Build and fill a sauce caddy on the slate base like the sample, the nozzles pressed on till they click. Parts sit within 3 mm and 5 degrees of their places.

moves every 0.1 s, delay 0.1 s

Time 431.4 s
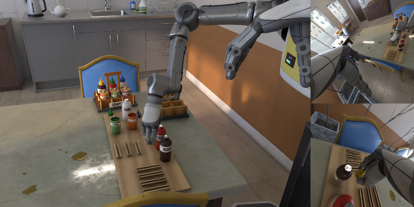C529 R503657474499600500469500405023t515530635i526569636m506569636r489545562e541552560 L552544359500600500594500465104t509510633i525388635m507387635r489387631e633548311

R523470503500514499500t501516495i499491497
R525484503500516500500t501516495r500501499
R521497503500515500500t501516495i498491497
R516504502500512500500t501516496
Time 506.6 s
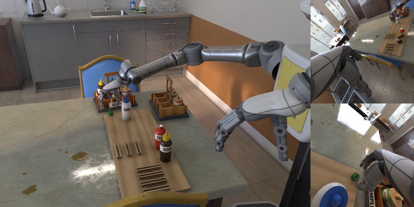C529 R444673568500600501400500493053t513516634i525585636m507585636r489543571e555604582 L552584360500600500594500465104t509510633i525388635m507387635r489387631e633588311

hold
hold
R500503501t500503500i500497500m500496500
R500506501499499499500t501506500i500495500m500494500
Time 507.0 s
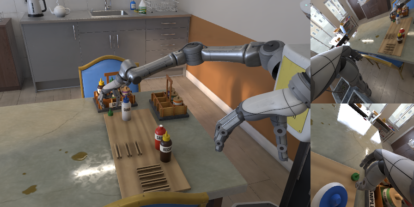C529 R443674568500600500400500493050t513518634i525583636m507583636r489543571e555604582 L552584360500600500594500465104t509510633i525388635m507387635r489387631e633588311

R501512500t501505500i500495500
R501516500t501504500i500495500m500494500
R502517500t501504500i500495500
R502514500i500496500
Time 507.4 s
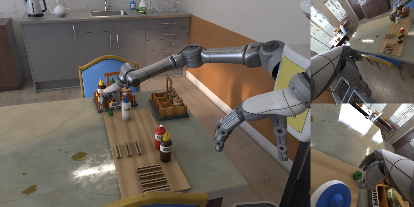C529 R443680568501600500400501492037t514523634i525577636m507576636r489543571e554607579 L552584360500600500594500465104t509510633i525388635m507387635r489387631e633588311

R502511499t501504500
R501508500t501509498i500495499m500495498r500500499
Rt500500501i500499500m500499500r500500501
Rt500499500i500501500m500501500
